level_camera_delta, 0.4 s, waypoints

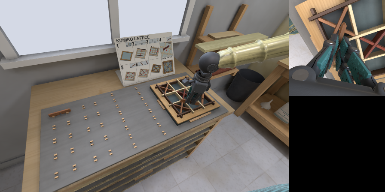R 290 515 482, -2 100 -1, 19 1 98, 7. Base. Camera 621, 6 72 69, 100 -8 0

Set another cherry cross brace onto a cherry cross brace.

R591503556501512498493 B500500500
